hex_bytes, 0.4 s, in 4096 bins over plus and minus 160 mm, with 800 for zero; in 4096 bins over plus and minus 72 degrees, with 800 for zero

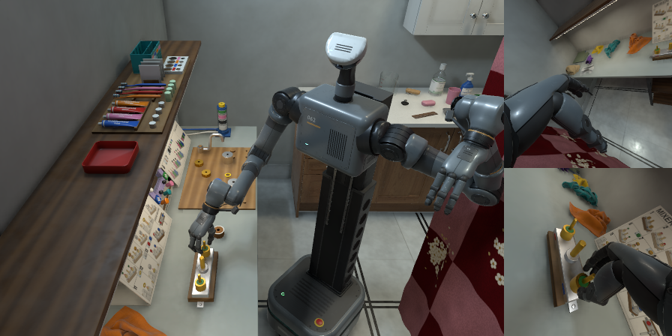R -177 1068 950, 1 100 -1, -66 0 -75, 34, tips 17 22 123, 26 72 125, 6 72 124, -13 40 67. L 486 613 724, 0 100 0, 69 0 72, 96, tips 17 13 122, 29 -106 123, 6 -107 125, -18 -107 121. Base. Camera 1158, 0 60 80, 100 0 0

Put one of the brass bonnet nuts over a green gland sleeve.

7FA7F46BD80080080069E80176F7FA80A8887FF80089B7FF800800800800800800800800800000800800800800800800800800800800800800800800800
